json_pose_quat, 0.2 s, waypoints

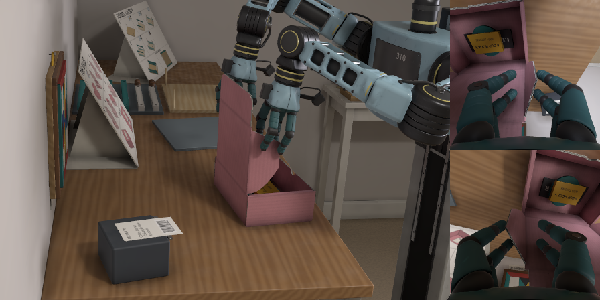R 501 -96 196, 19 4 -98, -16 99 0, 46, tips 19 -35 129, 19 28 131, -19 28 131, -19 -28 131. L 499 140 195, 19 -3 -98, 13 99 0, 30, tips 19 25 131, 19 -21 130, -19 -21 131, -19 21 131. Base. Camera 1061 1380 661, -33 -88 -34, -94 33 6
{"right": {"position": [0.501, -0.096, 0.196], "rotation": [0.099, -0.080, 0.992, 0.010], "gripper": 0.046, "thumb": [0.019, -0.035, 0.129], "index": [0.019, 0.028, 0.131], "middle": [-0.019, 0.028, 0.131], "ring": [-0.019, -0.028, 0.131]}, "left": {"position": [0.499, 0.140, 0.195], "rotation": [0.097, 0.066, 0.993, -0.008], "gripper": 0.030, "thumb": [0.019, 0.025, 0.131], "index": [0.019, -0.021, 0.130], "middle": [-0.019, -0.021, 0.131], "ring": [-0.019, 0.021, 0.131]}, "base": [0.000, 0.000, 0.000]}

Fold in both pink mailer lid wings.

{"right": {"position": [0.498, -0.117, 0.217], "rotation": [0.097, -0.289, 0.952, 0.028], "gripper": 0.042, "thumb": [0.019, -0.029, 0.131], "index": [0.019, 0.028, 0.132]}, "left": {"position": [0.495, 0.161, 0.218], "rotation": [0.097, 0.275, 0.956, -0.031], "gripper": 0.045, "thumb": [0.019, 0.033, 0.130], "index": [0.019, -0.027, 0.131], "middle": [-0.019, -0.028, 0.131], "ring": [-0.019, 0.028, 0.131]}, "base": [0.000, 0.000, 0.001]}
